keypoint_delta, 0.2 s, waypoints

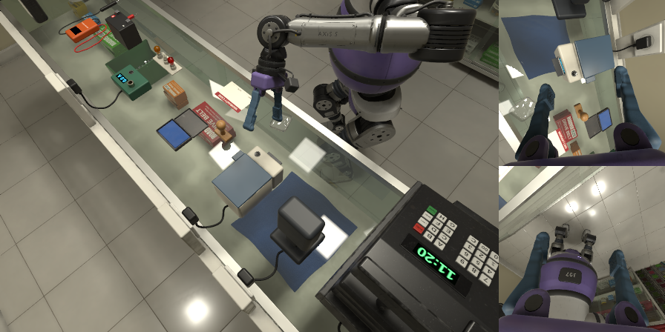R 6 582 1017, 0 100 0, 3 0 100, 100. L -5 621 469, -16 84 -52, -64 -49 -59, 100. Camera 829, -6 88 48, 100 7 0

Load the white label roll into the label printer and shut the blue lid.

done
